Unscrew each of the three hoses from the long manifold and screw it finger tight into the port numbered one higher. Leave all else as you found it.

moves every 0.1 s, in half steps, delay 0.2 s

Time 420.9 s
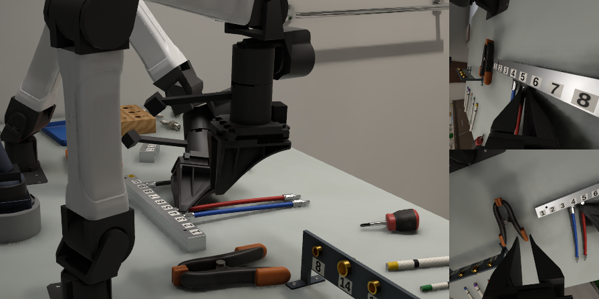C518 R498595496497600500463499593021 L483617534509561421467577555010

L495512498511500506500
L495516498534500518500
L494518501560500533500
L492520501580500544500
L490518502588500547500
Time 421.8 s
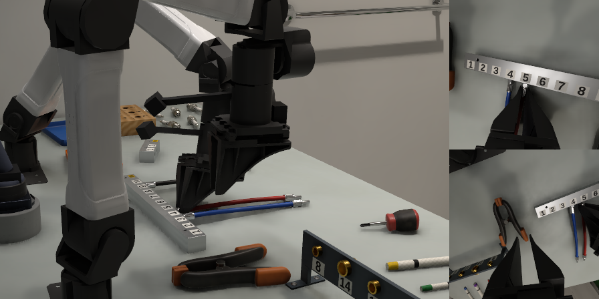C518 R498595496497600500463499593021 L483618534485593467451522584010

L496498500518498512509
L500488500498498501500
L504490498470500485500
L504494498443500470500
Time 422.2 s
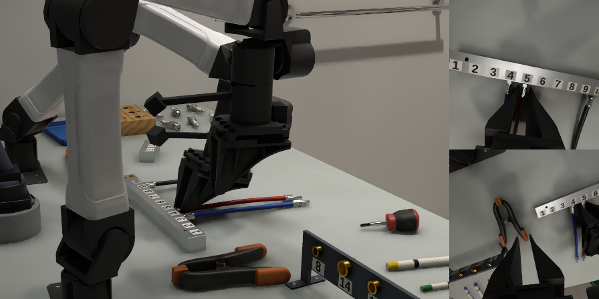C518 R498595496497600500463499593021 L482618534473595487450497586019

L503488503425498458500
L506484504416498451500
L505482502413500450500
L501486502419500454500
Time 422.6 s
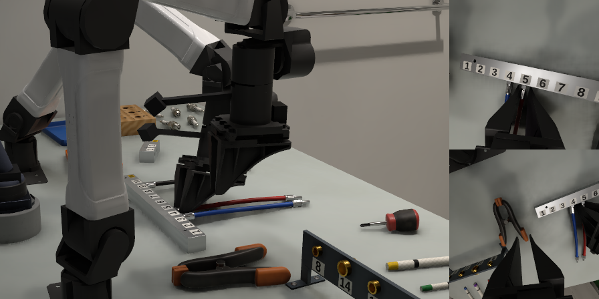C518 R498595496497600500463499593021 L483618534488590458452532582019

L497488503437502466500
L493490505462502477487
L494500502485502491500
L496512500505500502500
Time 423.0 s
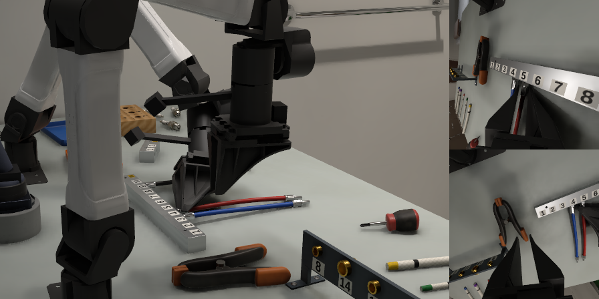C518 R498595496497600500463499593021 L484617534508565424464573558018

L496516500531500517500
L494518501559500531500
L492518501579500542500
L490518502588500547500
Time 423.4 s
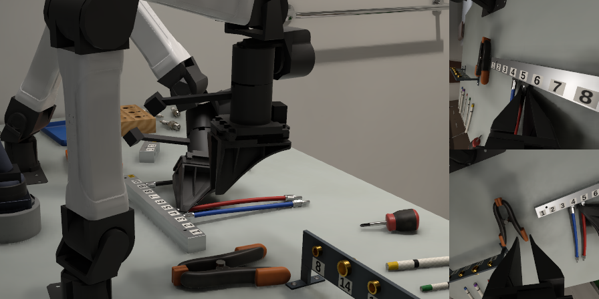C518 R498595496497600500463499593021 L483617534506568427463569562010

L490516502589500549500
L490514502586500548500
L490512502566500537500
L490508502541500524510
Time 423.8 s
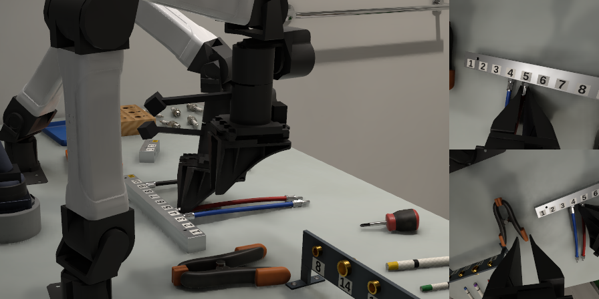C518 R498595496497600500463499593021 L483618534484593467451522585010

L494498501516498511509
L497486499496498500500
L502488495470500485500
L502488495443500468500
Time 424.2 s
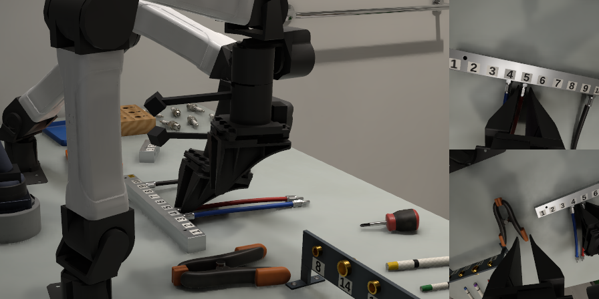C518 R498595496497600500463499593021 L482618535472595487450497586019

L501486502425500458500
L503484503416498451500
L505484502413500450500
L501486502419500454500
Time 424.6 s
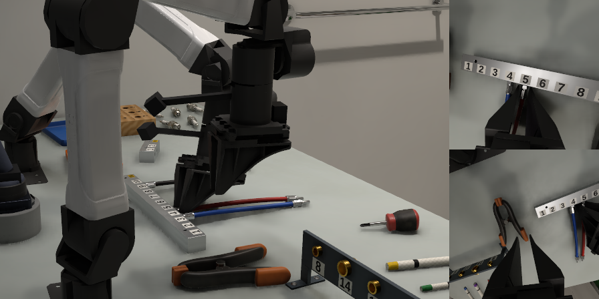C518 R498595496497600500463499593021 L483618534488590458452532582019

L497488503439502465500
L495490504462502477487
L497500503485502491500
L497510499505500502500
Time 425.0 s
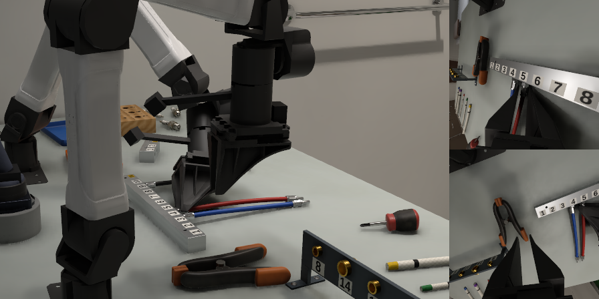C518 R498595496497600500463499593021 L483617534508565424465573559019

L496516500531500517500
L494518502559500531500
L493518503579500542500
L491516504585500546500
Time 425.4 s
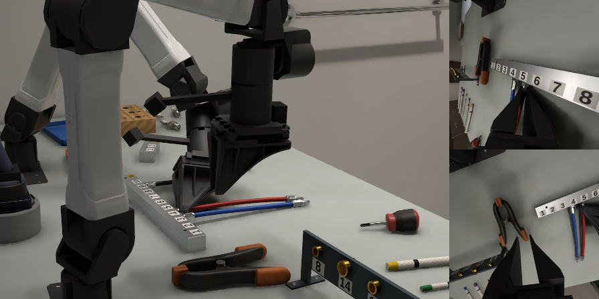C518 R498595496497600500463499593021 L483617534506568427463569562010

L491514504589500549500
L491512504586500548500
L491510504566500537500
L493506503541500524510
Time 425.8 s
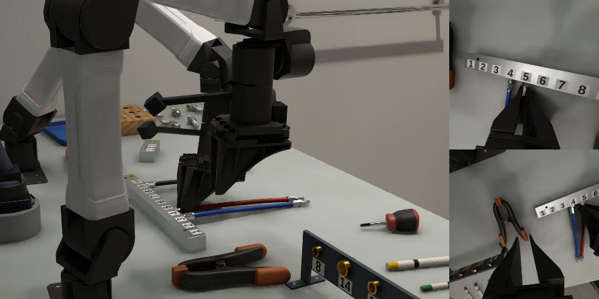C518 R498595496497600500463499593021 L483618534484593467451522585010

L496496500516498511509
L499486498498498501500
L500490496471500484500
L502490495443500468500
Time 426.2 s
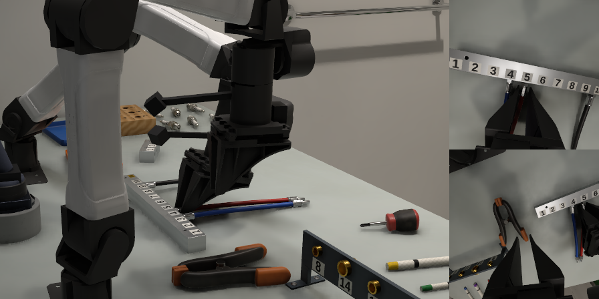C518 R498595496497600500463499593021 L482618535473595487450497586019

L498488501425500458500
L503484503416500451500
L505486502413500450500
L502488504417500455500
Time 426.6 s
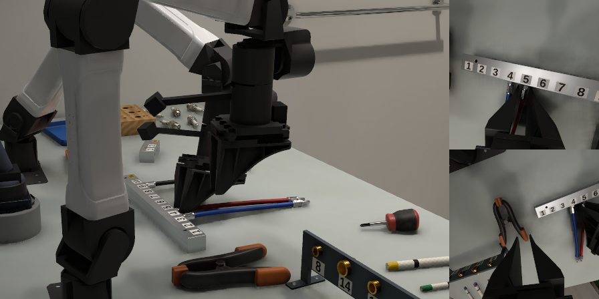C518 R498595496497600500463499593021 L483618534488590458452532582019

L498488505437500466500
L495488504460502478487
hold
hold
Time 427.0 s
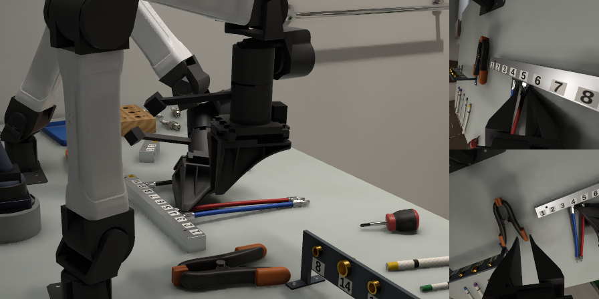C518 R498595496497600500463499593021 L484617534508565424464573558017

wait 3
L496502500502500499500
L497514497511500504500
L497518499536500517500
L496520500562500532500
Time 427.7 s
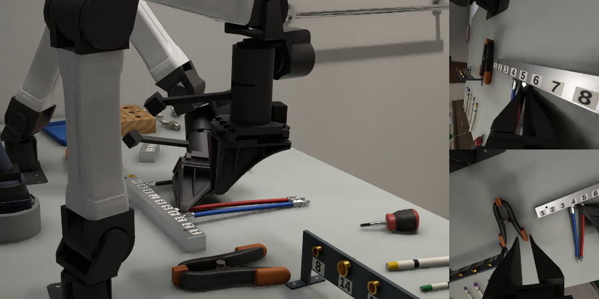C518 R498595496497600500463499593021 L483617534509561421467576555010

L494520502581500541500
L493520503587500545500
L491518504588500547500
L491516504583500547500
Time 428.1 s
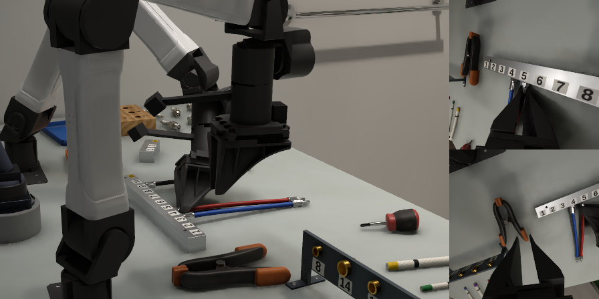C518 R498595496497600500463499593021 L483618534499580440457554572010

L491514504566500537500
L493510503543500525510
L496498502517500510509
L501486502497500499500
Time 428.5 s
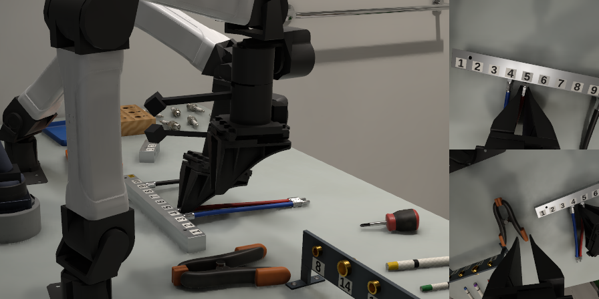C518 R498595496497600500463499593021 L483619534476595481450505587010

L503486497469500483500
L502488495443500468500
L501486502423498457500
L505484502416498451500
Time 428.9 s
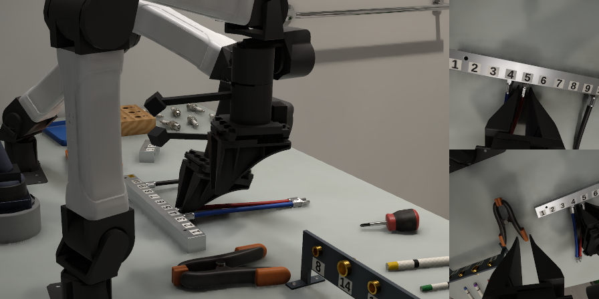C518 R498595496497600500463499593021 L483618534474595483450502587019

L505486502416498451500
L499486503420500456500
L494488502440502467500
L494488502462502477487
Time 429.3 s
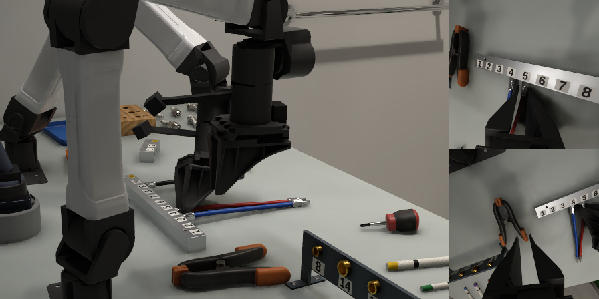C518 R498595496497600500463499593021 L484618534499581441456553573019

L496500502485502491500
L496512500504502500500
L494516501531500517500
L492516501557500532500
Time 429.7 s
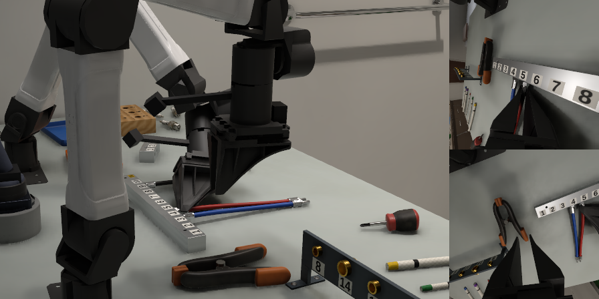C518 R498595496497600500463499593021 L484617534509562422466575556011

L490516502577500543500
L490516502586500548500
L490514502589500551500
L490512502584500549500
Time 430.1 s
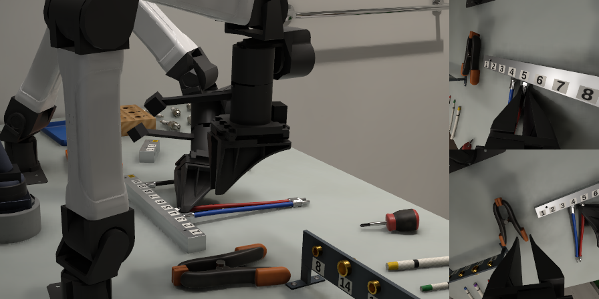C518 R498595496497600500463499593021 L483618534500580439458555572010

L490510502564500538500
L490506502541500524510
L494494501516500511509
L498484501496500500500
